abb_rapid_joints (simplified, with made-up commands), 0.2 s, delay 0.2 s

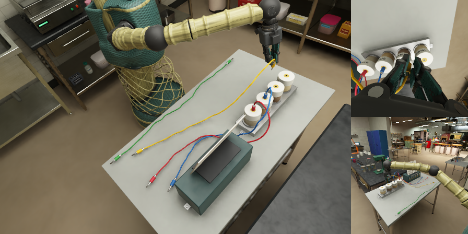R joints 116 21 72 59 101 87 -101, 990 -159 223, 25 -11 -96, 69 72 10, 14. Torso joints 479. Camera 1136 -1063 968, -41 45 -79, 85 51 -15
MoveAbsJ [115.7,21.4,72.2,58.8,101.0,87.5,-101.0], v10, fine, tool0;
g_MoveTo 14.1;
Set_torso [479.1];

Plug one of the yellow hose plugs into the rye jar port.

MoveAbsJ [115.3,20.3,67.5,57.7,92.8,84.0,-109.9], v150, fine, tool0;
g_MoveTo 0.0;
